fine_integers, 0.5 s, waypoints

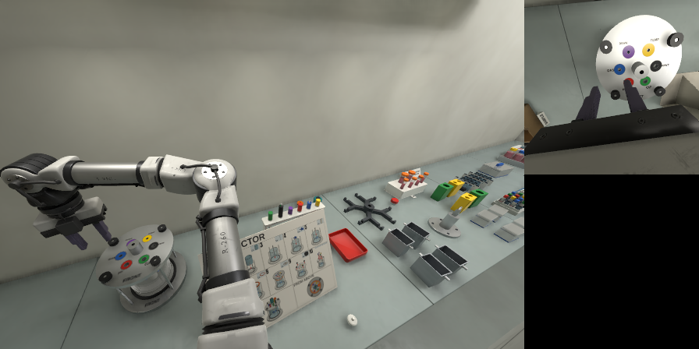R 692 301 279, 0 -1 -100, 17 -98 1, 43. Base. Camera 253 -30 700, 78 -28 -56, -34 -94 0
69237,30114,27936,31220,2747,-16,4301,0,0,0

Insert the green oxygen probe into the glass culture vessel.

65503,29621,29579,28065,13985,-38,4301,-45,39,2
